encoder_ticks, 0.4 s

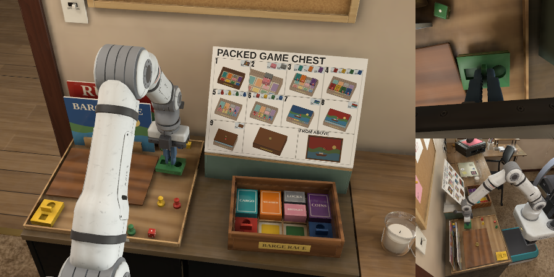R joints 1 40 98 0 42 3, 621 -14 59, 0 0 -100, -9 -100 0, 7. Torso joints 438. Base. Camera -395 -282 1007, 76 12 -64, 15 -99 0
2065,2501,3164,2050,2528,2088,7,438,0,0,2048

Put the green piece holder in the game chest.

2087,2402,3177,2048,2611,1915,0,438,0,0,2048
